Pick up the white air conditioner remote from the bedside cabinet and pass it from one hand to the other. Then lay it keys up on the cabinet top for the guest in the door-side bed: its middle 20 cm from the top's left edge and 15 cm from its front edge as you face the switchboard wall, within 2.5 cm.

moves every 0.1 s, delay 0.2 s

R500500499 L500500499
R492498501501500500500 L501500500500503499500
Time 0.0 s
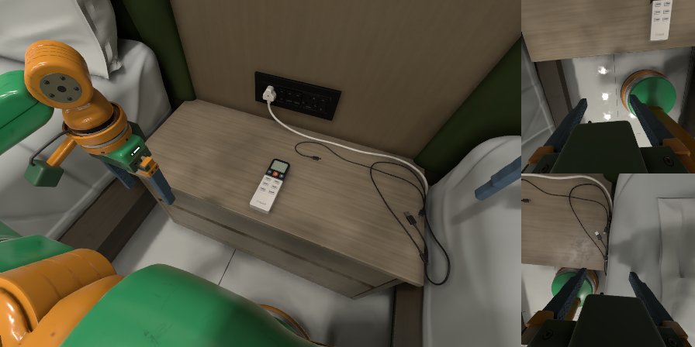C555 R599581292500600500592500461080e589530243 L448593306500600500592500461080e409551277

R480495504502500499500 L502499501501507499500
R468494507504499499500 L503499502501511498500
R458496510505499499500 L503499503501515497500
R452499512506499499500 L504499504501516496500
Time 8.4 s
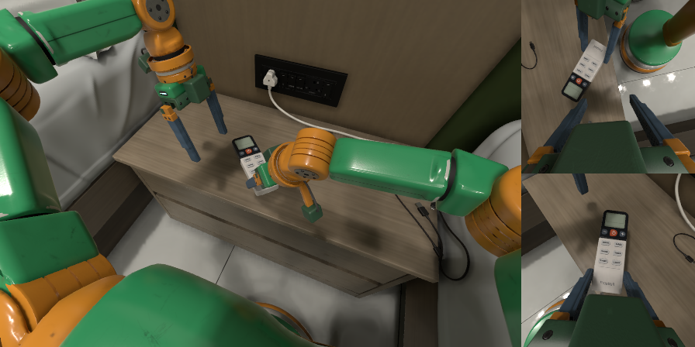C555 R502607323473586543588504547055e559547272 L475587332520597484447497415080e433532298

R503492495501483500500 L515502512502508499500
R504493495501484500500 L515504511502508499500
R504494496500486500500 L511507507501506500500
R504496496500490500500 L507508503501505500500
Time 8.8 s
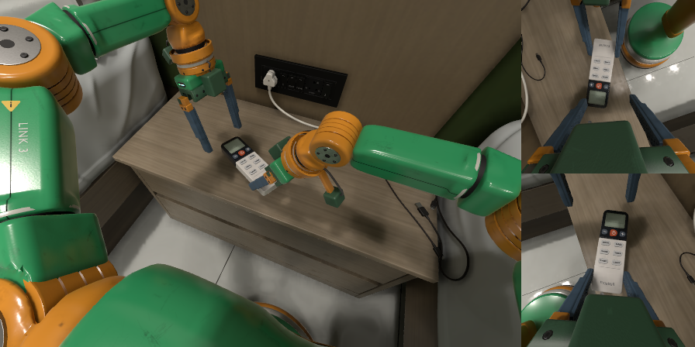C555 R503604322464586534573503568055e564546270 L482588337520597483436499423080e443532303

R502498497501495500500 L504505500
hold
R500499499
hold
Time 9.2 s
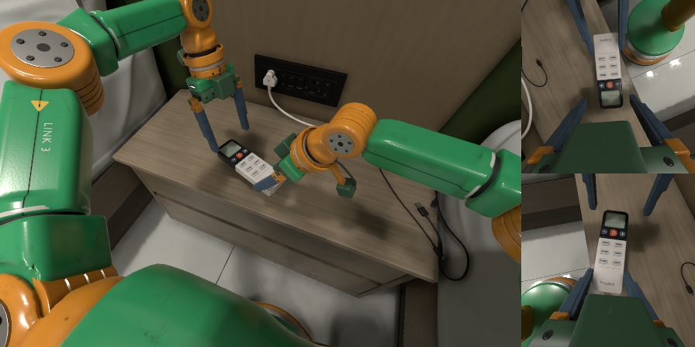C555 R504602321460587530564503577055e566547269 L485591339519597482432500427080e448534305

hold
hold
L500499498
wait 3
R500500499500500501500 L503507493499500500500
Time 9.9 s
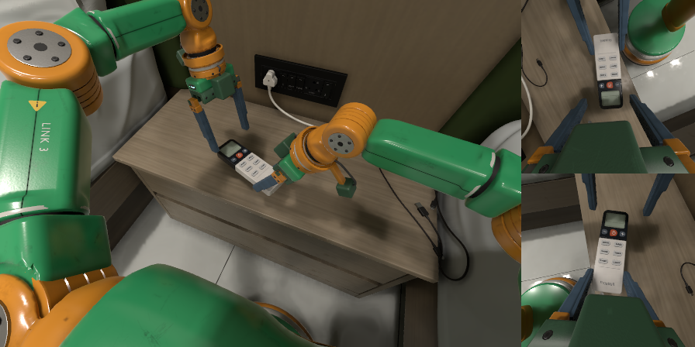C555 R504602321460587530564503577055e566547269 L485591339519597483432500427080e447534305

L505516489499500499500
R501499499 L505520489499501499500
L505520490
L504516493
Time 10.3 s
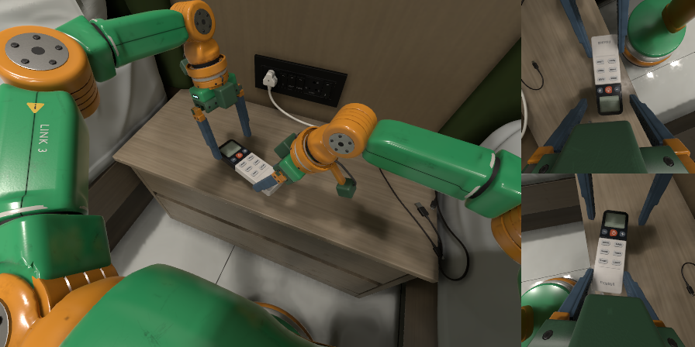C555 R504602321459586530564504577055e566548269 L486595336520596482432500427080e446535305

L502511495
L501506497
hold
hold
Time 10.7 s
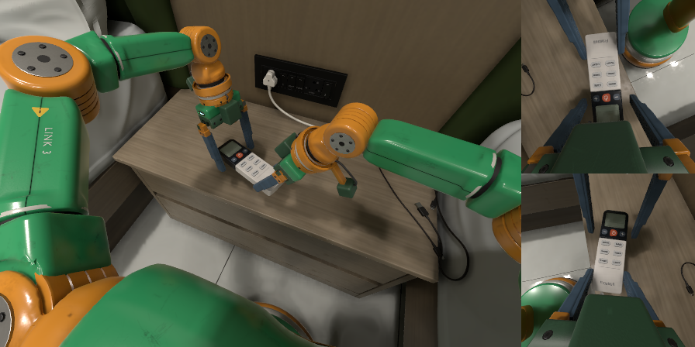C555 R504602321459586530564504577055e566547269 L487602334519596481432499427080e445537305

L500499499500500499460
L500499499500500500460
L500499499500500500460
L501499499500500500460
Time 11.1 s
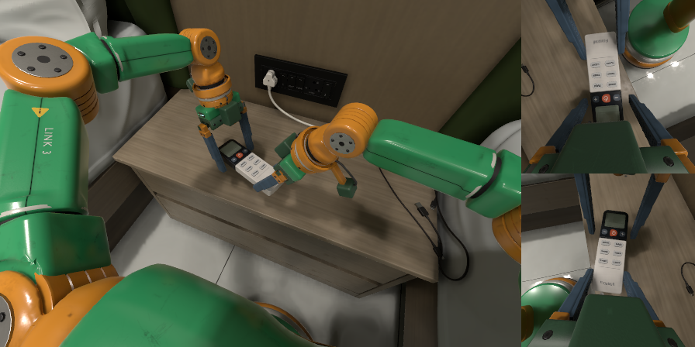C555 R504602321459586530564504577055e566548269 L487602334520596481432500427066e444537305

L500499499500500500490
L500500498500500500490
L500500498500500500490
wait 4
R500500500500500500525
hold
hold
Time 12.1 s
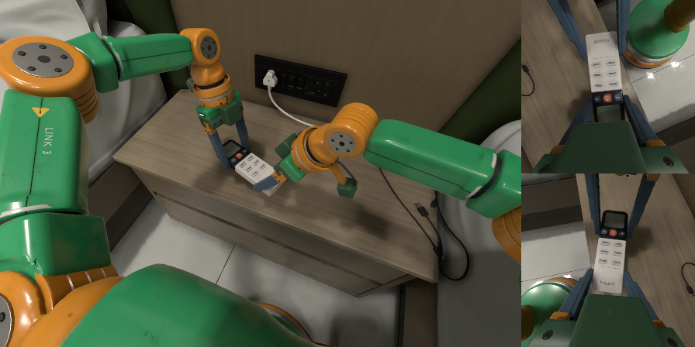C555 R504602320459586529563504577055e566548269 L487602334520596481432500427054e445537305

hold
R503495497 L497499502500499500500
R509486493 L490499508500497500500
R515478489 L486500510500493500500
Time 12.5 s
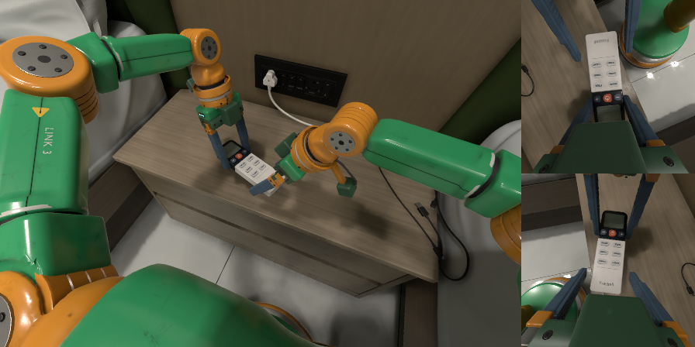C555 R504602321459586529563504577080e566548269 L487602334520596481432500427054e445537305

R520475484 L487500510501487501500
R522476482e520485485 L488500509501484501500
R522481481 L488500509500482500500
R519486484 L488501509500482500500
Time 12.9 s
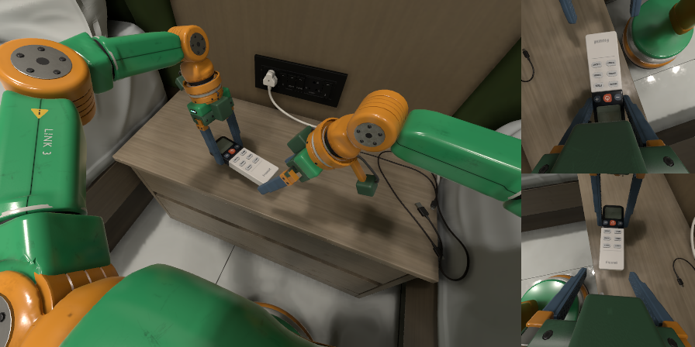C555 R510594316459586530564504577080e572543265 L483602338522596483440500420054e443537305

R515491487 L488501509501482501500
R509496492 L488501508501481501500
R504499496 L489501507501481500500e495494497
R501500498 L488502507500482500500e497494497
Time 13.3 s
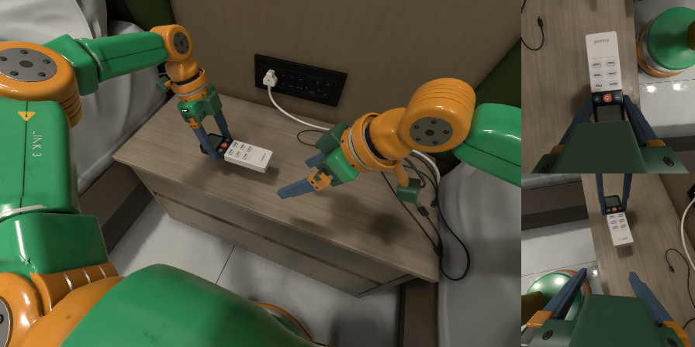C555 R518587310459586530564503577080e580539259 L477603343525596490464499407054e439537303

L488502508500482500500
L489502508501482501500
L489502507501482501500
L489502506500482500500
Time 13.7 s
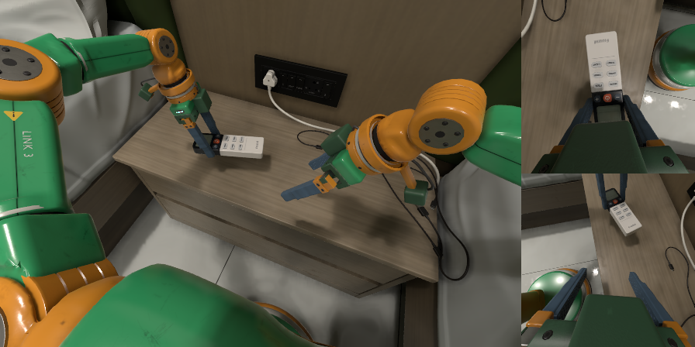C555 R519587309459586530563504577080e581540258 L473604346527596496488499401054e437536302

L489503507500481500500
L489504507501481500500
L489504506501482500500
L489504506501482500500
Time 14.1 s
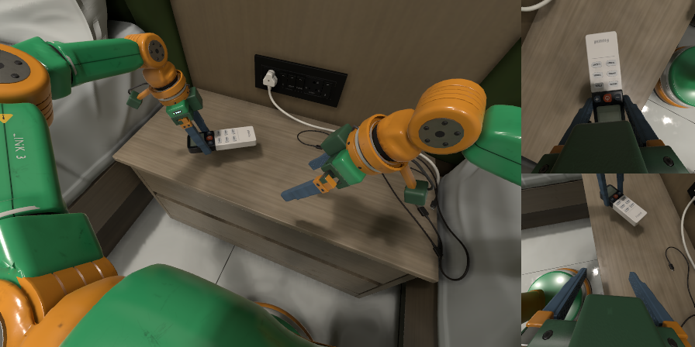C555 R519587309459586529563504577080e581540258 L467605350526596505520499402054e434536301

L489504507500482501500
L489505506500482501500
L489507506501482500500
L489508506501482500500
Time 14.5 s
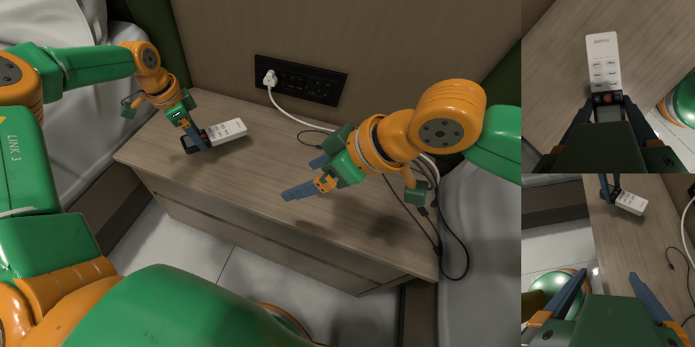C555 R519587309459586529563504577080e581540258 L462608354523597512546500411054e433536300

L489509505501482500500
L491509505501482500500
L492510504500483500500
L493512504500487501500
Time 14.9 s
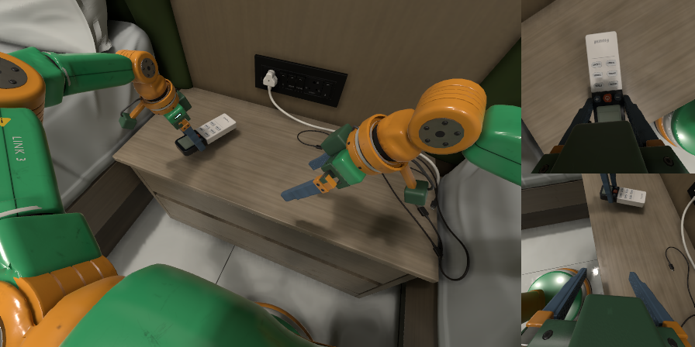C555 R519587309459586529563504577080e581540258 L457612357519597518569500428054e432537300

L494515502501491501500
L496514501501495500500
L498510500
L499506500
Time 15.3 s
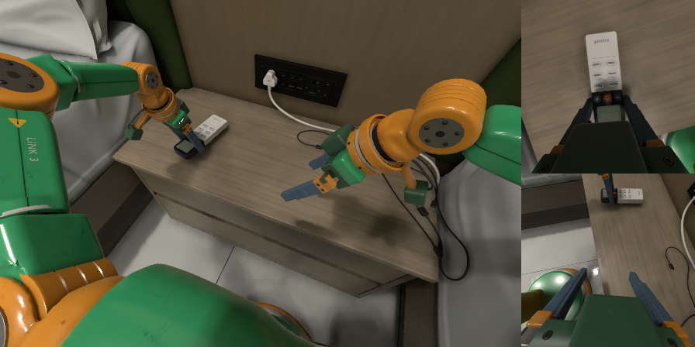C555 R519587309459586529563504577080e581540258 L454618359514597521582500443054e434539301

hold
L500501498
hold
hold
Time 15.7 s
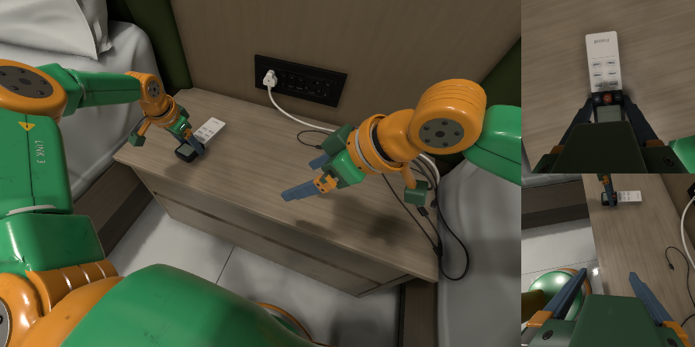C555 R519587309459586530563504577080e581540258 L454621360514596523583501445054e434541302

L500501498499500500526
hold
hold
L502500498
L501493497
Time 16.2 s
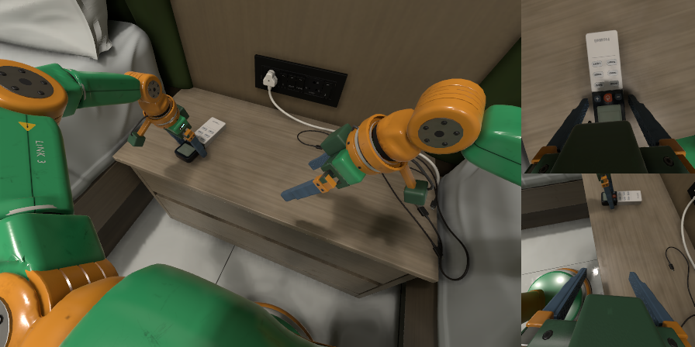C555 R519587309459586529563504577080e581540258 L453621360514596522583500445079e434541302

L499480495
R500499499 L497467493
L496457491
L496457492e494480488
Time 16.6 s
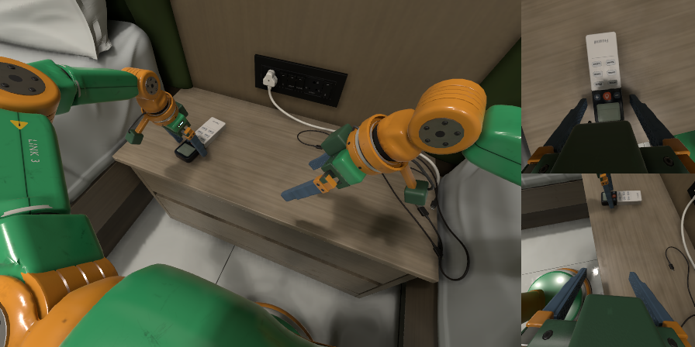C555 R519587309459586529563504577080e581540258 L453619359514597522583500445080e432538300

L497465494
L499477496
L500490498
hold
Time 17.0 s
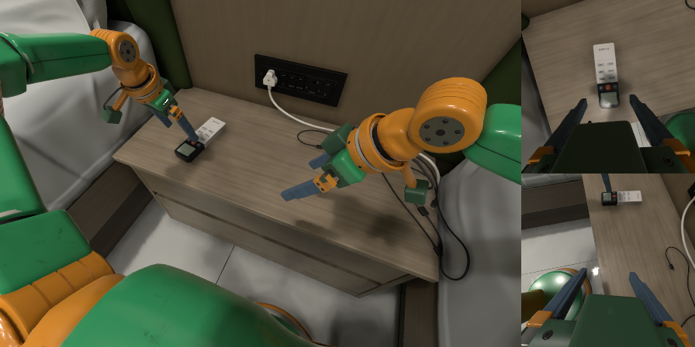C555 R519587309459586529563504577080e581539258 L451600356514596522583500444080e429530295

L500499499
hold
hold
hold
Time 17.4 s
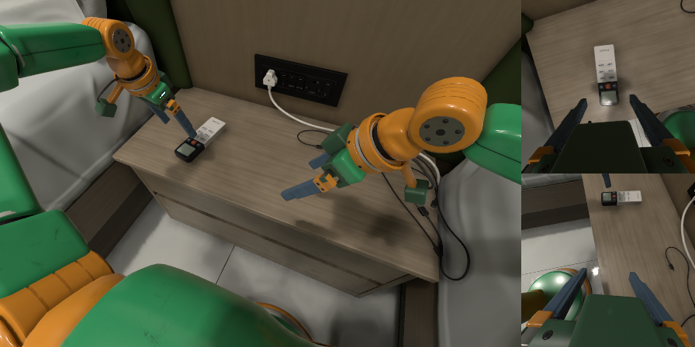C555 R519587309459586529563504577080e581539258 L451598355514597522583500444080e429529294

hold
hold
hold
hold
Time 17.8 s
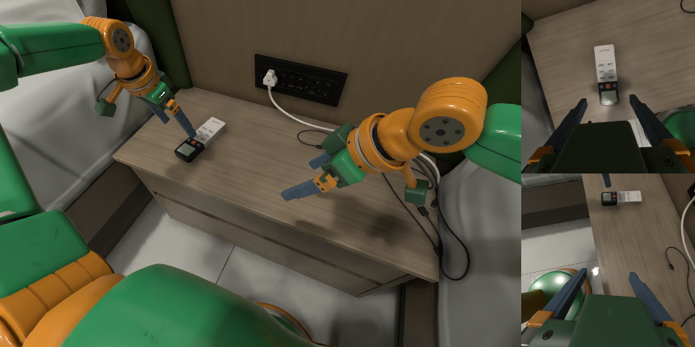C555 R519587309459586529563504577080e581539258 L451598355514597522583500444080e429529294

hold
hold
hold
hold
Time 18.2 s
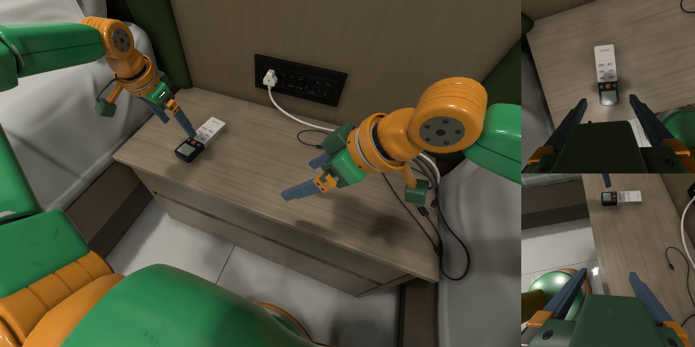C555 R519587309459586529563504577080e581539258 L451598355514597522583500444080e429529294

done
